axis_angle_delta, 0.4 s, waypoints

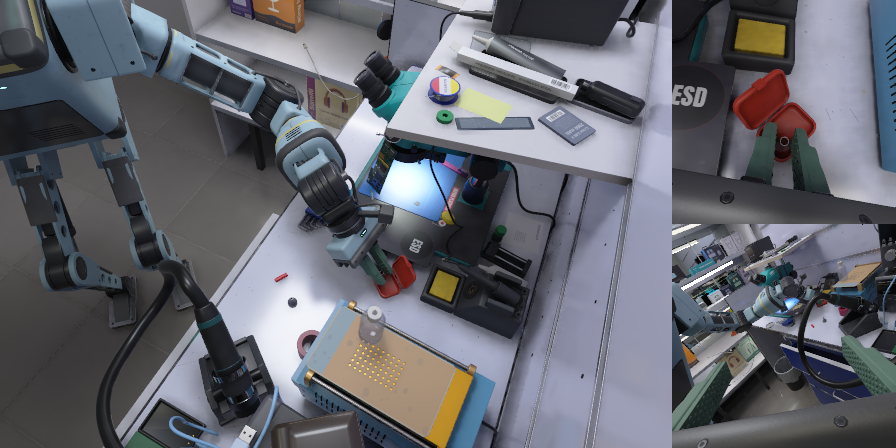R 489 -90 290, -13 97 -19, 97 9 -20, 110. L 541 614 26, 50 39 -78, 62 -79 0, 17. Camera 888 399 766, -54 19 -82, 31 95 1

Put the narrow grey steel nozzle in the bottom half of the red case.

right position: 0.0 0.0 0.0
left position: 0.0 0.0 0.0; rotation: -0.22 -0.64 -0.74 0.7; gripper: 3.2
